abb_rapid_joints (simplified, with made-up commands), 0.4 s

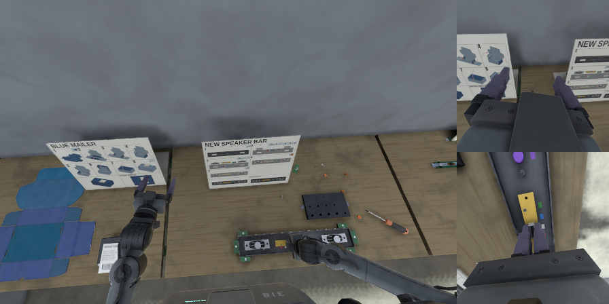R joints -27 60 -47 115 -17 -50 -7, 86 -294 47, 0 0 -100, -100 1 0, 11. L joints -45 12 0 138 0 -30 0, 371 252 312, 89 -6 -46, -15 -98 -15, 94. Torso joints 638. Base. Head -4 68. Camera 217 -4 946, 38 -3 -93, -7 -100 0
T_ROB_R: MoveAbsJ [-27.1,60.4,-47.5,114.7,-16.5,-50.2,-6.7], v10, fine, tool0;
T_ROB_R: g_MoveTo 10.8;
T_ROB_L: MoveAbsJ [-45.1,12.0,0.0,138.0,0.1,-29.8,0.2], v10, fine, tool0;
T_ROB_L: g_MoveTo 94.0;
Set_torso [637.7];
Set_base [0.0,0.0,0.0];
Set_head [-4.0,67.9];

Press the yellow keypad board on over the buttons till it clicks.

T_ROB_R: MoveAbsJ [-26.7,59.7,-48.0,113.1,-15.7,-49.4,-8.2], v20, fine, tool0;
T_ROB_R: g_MoveTo 8.3;
Set_base [0.1,0.0,0.0];
